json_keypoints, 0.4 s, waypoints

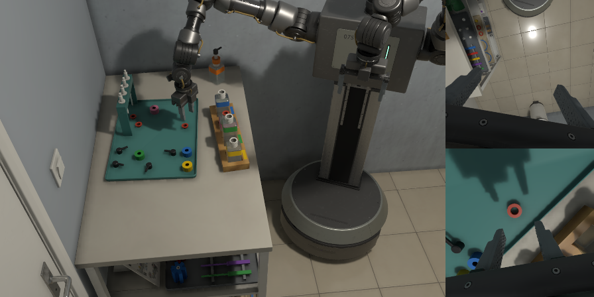R 376 -617 83, -1 0 -100, -97 24 1, 45. L 456 23 399, 0 0 -100, 0 100 0, 110. Base. Camera 1636 48 1289, -65 -27 -71, -35 94 -4
{"right": {"points": [376.8, -617.6, 203.1, 407.6, -625.0, 82.9, 344.4, -609.6, 83.4]}, "left": {"points": [456.3, 23.1, 519.3, 456.4, 88.1, 399.3, 456.4, -41.9, 399.3]}, "base": [0.0, 0.0, 0.000]}

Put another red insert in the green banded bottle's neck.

{"right": {"points": [379.8, -632.8, 180.0, 410.9, -640.8, 59.9, 347.7, -625.4, 60.1]}, "left": {"points": [456.9, 22.8, 518.9, 456.9, 87.8, 399.0, 456.9, -42.2, 398.9]}}
